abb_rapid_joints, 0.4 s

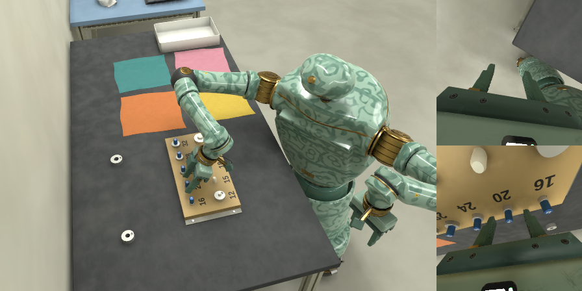R joints 130 44 -105 116 -144 114 -106, 586 -245 55, 38 -32 -87, 64 77 0, 57. L joints 141 65 -92 118 164 -135 87, 460 300 153, -1 1 -100, -34 -94 -1, 57. Torso joints 121. Base. Camera 1147 353 1078, -53 -44 -72, -64 77 0
T_ROB_R: MoveAbsJ [129.9,43.7,-105.2,116.4,-144.3,114.2,-106.5], vmax, fine, tool0;
T_ROB_R: g_MoveTo 56.5;
T_ROB_L: MoveAbsJ [140.5,64.7,-92.2,118.0,163.7,-134.9,86.6], vmax, fine, tool0;
T_ROB_L: g_MoveTo 57.4;
Set_torso [121.1];
Set_base [0.0,0.0,0.0];

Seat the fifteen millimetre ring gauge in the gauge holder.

T_ROB_R: MoveAbsJ [130.7,43.9,-104.9,116.5,-143.8,114.5,-107.0], vmax, fine, tool0;
Set_base [0.1,0.1,0.0];
